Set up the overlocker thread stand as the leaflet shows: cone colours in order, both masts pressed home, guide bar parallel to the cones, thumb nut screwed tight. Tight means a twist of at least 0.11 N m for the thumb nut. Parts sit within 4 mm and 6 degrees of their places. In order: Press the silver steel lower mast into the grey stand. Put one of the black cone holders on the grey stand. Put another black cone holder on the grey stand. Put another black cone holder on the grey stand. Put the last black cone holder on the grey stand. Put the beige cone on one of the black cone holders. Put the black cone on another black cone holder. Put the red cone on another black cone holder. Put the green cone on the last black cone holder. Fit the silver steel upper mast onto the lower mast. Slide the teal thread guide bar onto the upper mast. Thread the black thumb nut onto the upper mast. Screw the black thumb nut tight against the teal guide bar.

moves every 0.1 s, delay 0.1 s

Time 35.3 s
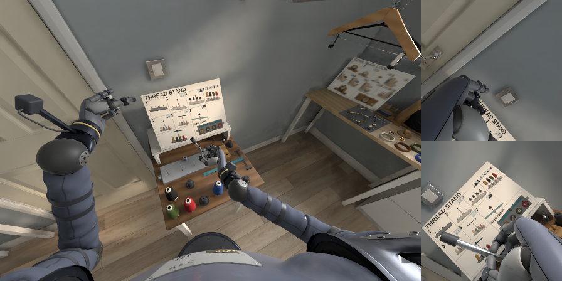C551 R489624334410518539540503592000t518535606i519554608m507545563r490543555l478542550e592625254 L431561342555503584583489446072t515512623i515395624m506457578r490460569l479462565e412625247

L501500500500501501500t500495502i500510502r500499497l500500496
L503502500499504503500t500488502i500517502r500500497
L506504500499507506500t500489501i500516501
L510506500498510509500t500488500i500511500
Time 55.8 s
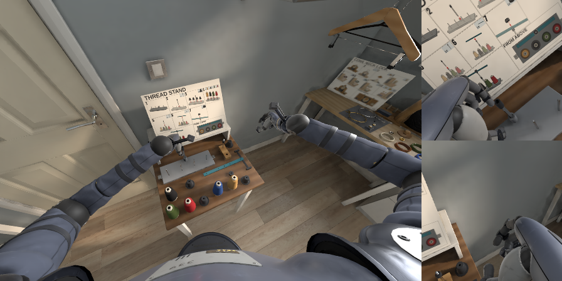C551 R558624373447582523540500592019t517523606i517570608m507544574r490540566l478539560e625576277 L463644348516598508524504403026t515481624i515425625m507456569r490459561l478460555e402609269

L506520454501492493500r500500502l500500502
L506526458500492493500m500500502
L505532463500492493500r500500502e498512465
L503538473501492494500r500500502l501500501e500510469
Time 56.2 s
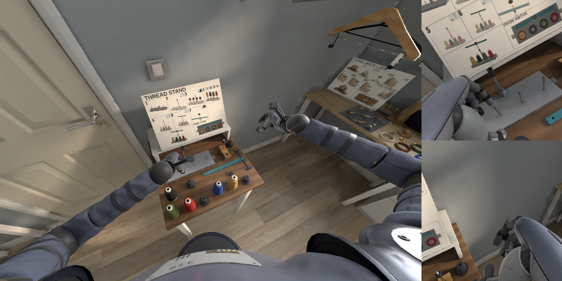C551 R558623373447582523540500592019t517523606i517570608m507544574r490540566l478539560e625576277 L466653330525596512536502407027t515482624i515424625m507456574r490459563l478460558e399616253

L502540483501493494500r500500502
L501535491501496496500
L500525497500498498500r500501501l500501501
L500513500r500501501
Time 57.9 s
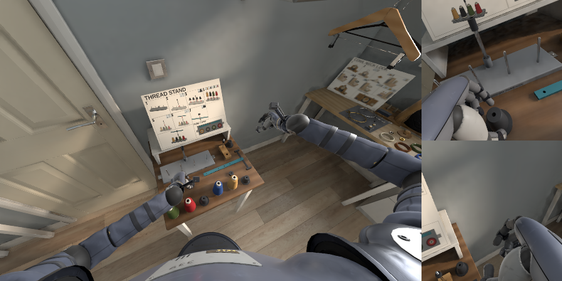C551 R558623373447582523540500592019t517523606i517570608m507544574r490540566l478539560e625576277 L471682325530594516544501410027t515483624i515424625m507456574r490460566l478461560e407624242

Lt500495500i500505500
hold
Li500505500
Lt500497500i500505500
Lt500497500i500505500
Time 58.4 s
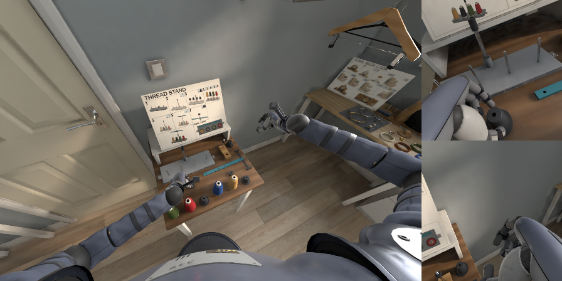C551 R558623373447582523540500592019t517523606i517570608m507544574r490540566l478539560e625576277 L471682325530594516544501410021t516478624i515429625m507456574r490460566l478461560e407624242

Li500505500
Lt500497500i500505500
Lt499496500i500505500
Lt500499500i500502499
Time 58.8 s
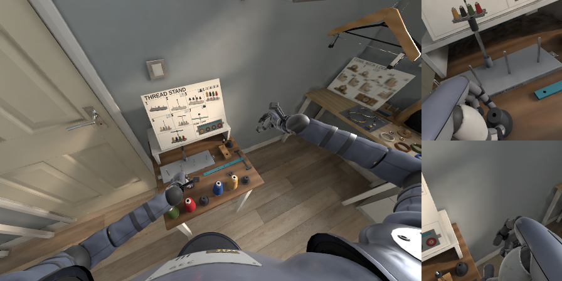C551 R558623373447582523540500592019t517523606i517570608m507544574r490540566l478539560e625576277 L471682325530594516544501410016t516476624i515434626m507456574r490460566l478461560e407624242

Lt500495499i501506498m500500499r500500499l501500499
Lt501490498i502510497m500500497r500500497l501500497
Lt501489497i502511497
Lt501488497i501511497m500500497r500500497l501500497
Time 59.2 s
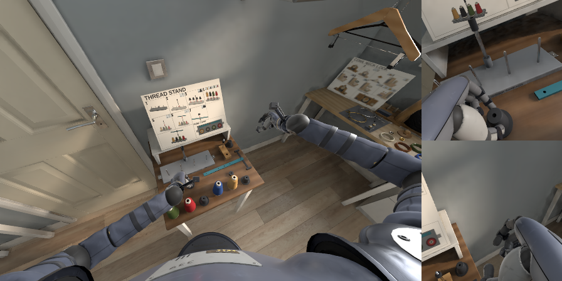C551 R558623373447582523540500592019t517523606i517570608m507544574r490540566l478539560e625576277 L471682325530594516544501410014t515475624i516436625m507456572r490460564l479461558e407624242

Lm500500497r500500497l501500497
Lm500500497
Lm500500497r500500497l500500498
Lm500500497r500499497l500500498
L500494500
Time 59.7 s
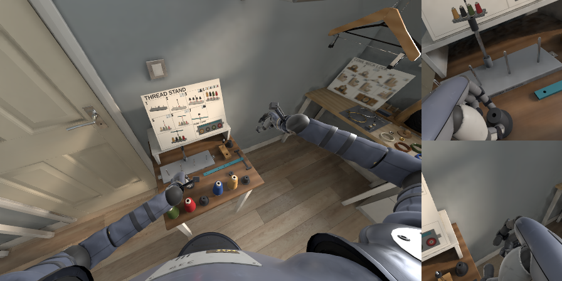C551 R558623373447582523540500592019t517523606i517570608m507544574r490540566l478539560e625576277 L471682325530594516544501410014t516475624i515435625m507456568r490460560l479461554e407624242

L499483500m500500497r500499498l500499498
L495470502
L490461504e484489507
L482459507m500499498r499499499l500499499e478485509
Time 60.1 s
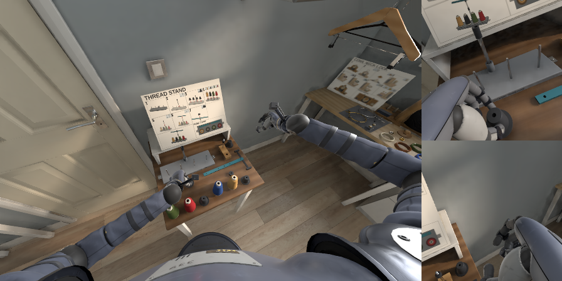C551 R558623373447582523540500592019t517523606i517570608m507544574r490540566l478539560e625576277 L470675325530594516544501410014t516475624i515435625m507456565r490459557l479460552e405623242

L472463511
L465470514
L461476516r500498499l500499499
L458483517
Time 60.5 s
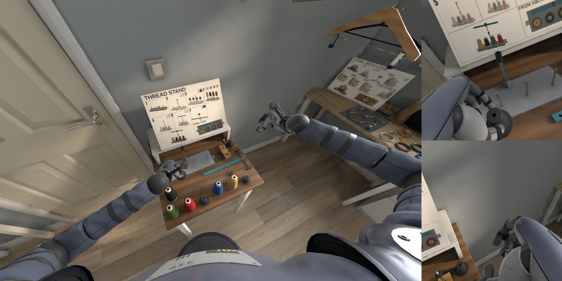C551 R558624373447582523540500592019t517523606i517570608m507544574r490540566l478539560e625576277 L459660330530594516544501410014t516474624i515435625m507455563r490459557l478459551e395616245

L457489517
L464499514500500499500e481481499
L478511508
L490514504500500500500
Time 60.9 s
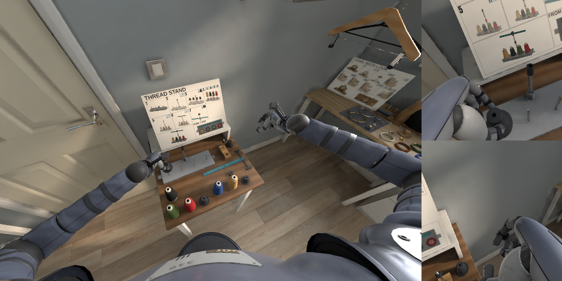C551 R558623373447582523540500592019t517523606i517570608m507544574r490540566l478539560e625576277 L442655336530594516544501410014t516474624i515435625m507455563r490457556l478458551e386607244

hold
hold
hold
hold
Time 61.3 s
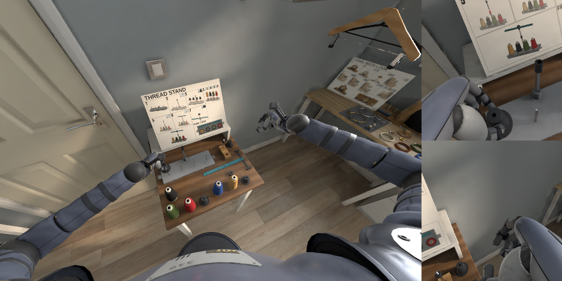C551 R558624373447582523540500592019t517523606i517570608m507544574r490540566l478539560e625576277 L439659337531594516544501410014t516474624i515435625m507455563r490457556l478458551e385607244

L500505500
L500510500501500500500
L500513500
L500515500
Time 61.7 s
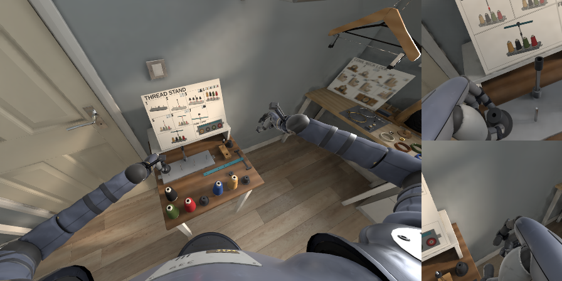C551 R558624373447582523540500592019t517523606i517570608m507544574r490540566l478539560e625576277 L440662337530594516544501410014t516474624i515435625m507455563r490457556l478458551e386608244

L500521500
L500527500
L500528500
L500526499
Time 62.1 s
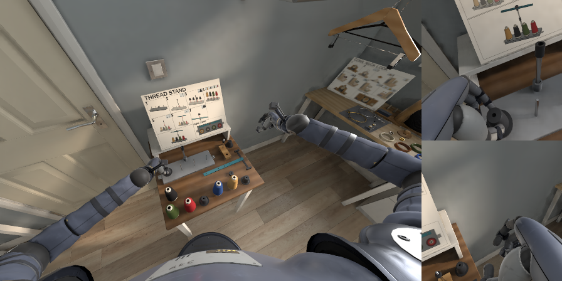C551 R558624373447582523540500592019t517523606i517570608m507544574r490540566l478539560e625576277 L440671337531594516544501410014t516475624i515436625m507455563r490457556l478458551e389611243

L500519499
L500512500
L500506500
hold
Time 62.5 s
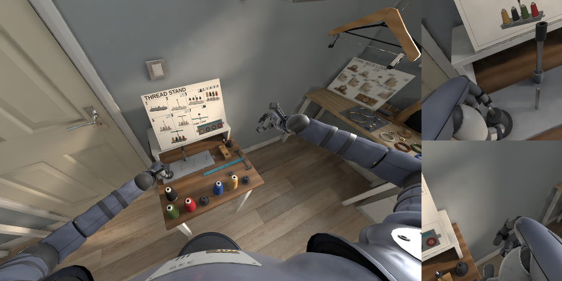C551 R558624373447582523540500592019t517523606i517570608m507544574r490540566l478539560e625576277 L440678338531594516544501410014t516475624i515436625m507455563r490457556l478458551e392614242

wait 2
Rt500498504i499504506
Rt501489513i498514514
Rt502477517i498527516
Rt498469512i499529509
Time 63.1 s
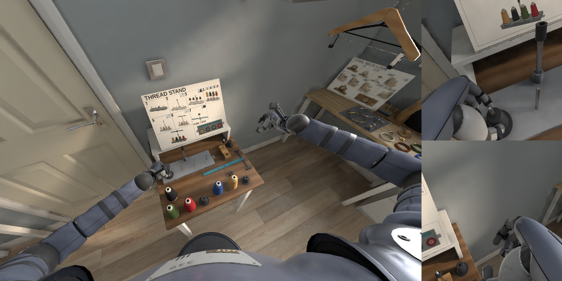C551 R558624373447582524540500592025t517520612i515576615m507544574r490540566l478539560e625576278 L440678338531594517544502410014t516474624i515435625m507455563r490457556l478458551e392614242

Rt499477505i501518502
Rt498488500i501508499
Rt499496499 Lt500489498
hold
